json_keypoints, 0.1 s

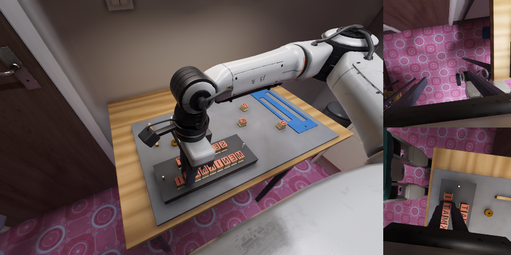R 320 -106 63, -6 7 -100, 100 -1 -6, 23. L 350 331 140, 0 0 -100, 0 -100 0, 128. Base. Head -25 47. Camera 141 -33 462, 62 -29 -73, -42 -91 0
{"right": {"points": [327.1, -115.3, 182.8, 298.9, -106.3, 64.5, 341.8, -106.7, 62.0]}, "left": {"points": [349.9, 330.7, 259.9, 350.2, 256.5, 140.0, 349.4, 404.5, 139.8]}, "base": [0.0, 0.0, 0.000], "head": [-0.438, 0.820]}

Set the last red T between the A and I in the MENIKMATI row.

{"right": {"points": [322.4, -108.6, 176.5, 310.3, -105.9, 56.7, 330.3, -106.2, 56.4]}, "left": {"points": [350.5, 330.3, 259.9, 350.7, 256.2, 140.0, 349.9, 404.2, 139.8]}, "base": [0.1, -0.1, 0.000], "head": [-0.436, 0.820]}
